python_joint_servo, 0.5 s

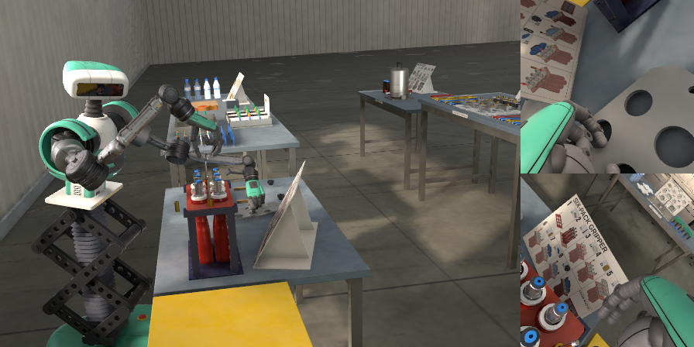R joints 89 54 -41 87 83 -94 -5, 566 -288 410, -1 -1 -100, 84 54 -1, 32, tips 15 23 124, 23 70 125, 7 70 126, -10 40 66, -22 39 60. L joints 52 36 -39 58 85 -70 -70, 591 259 4, 0 0 -100, -36 93 0, 12, tips 19 -28 108, 17 -64 108, 6 -45 62, -10 -43 56, -22 -42 51. Torso joints 216. Base. Camera 1014 -1834 799, -17 94 -28, 99 16 -5
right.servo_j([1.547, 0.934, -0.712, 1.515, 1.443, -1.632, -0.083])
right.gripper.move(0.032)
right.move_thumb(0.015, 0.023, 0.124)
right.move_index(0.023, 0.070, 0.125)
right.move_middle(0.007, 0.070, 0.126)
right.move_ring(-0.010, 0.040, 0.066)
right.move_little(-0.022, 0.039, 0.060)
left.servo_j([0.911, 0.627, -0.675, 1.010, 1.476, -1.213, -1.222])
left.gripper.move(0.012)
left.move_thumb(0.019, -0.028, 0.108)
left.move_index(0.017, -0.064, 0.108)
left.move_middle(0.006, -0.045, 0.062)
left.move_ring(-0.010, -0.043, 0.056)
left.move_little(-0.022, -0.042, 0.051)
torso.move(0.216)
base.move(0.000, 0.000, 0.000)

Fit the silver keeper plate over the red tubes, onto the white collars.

right.servo_j([1.545, 0.936, -0.711, 1.517, 1.443, -1.631, -0.083])
right.move_little(-0.021, 0.039, 0.060)
left.servo_j([0.938, 0.689, -0.651, 1.148, 1.476, -1.289, -1.107])
left.gripper.move(0.000)
left.move_thumb(0.020, -0.049, 0.095)
left.move_index(0.022, -0.043, 0.095)
left.move_middle(0.006, -0.045, 0.063)
left.move_ring(-0.011, -0.043, 0.055)
left.move_little(-0.021, -0.041, 0.051)
